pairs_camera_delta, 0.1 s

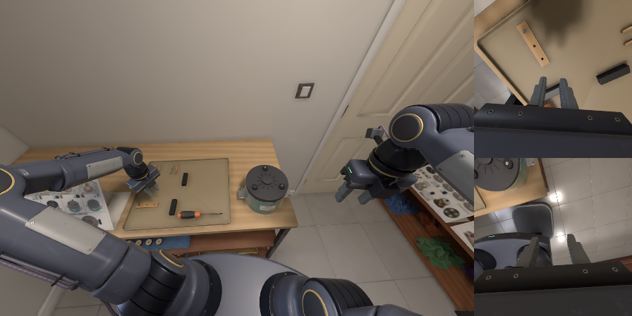R 295 103 408, 0 68 73, 99 8 -7, 48. L -375 148 708, 0 68 74, 51 -63 58, 22. Base. Camera 1593, 0 -68 -74

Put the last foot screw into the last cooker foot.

R: position x=+0 y=+0 z=+0 | L: position x=-32 y=+9 z=+1 rotation rx=+0.0 ry=-13.2 rz=-14.4 | base forward=+0 left=+0 turn_left=+0.0
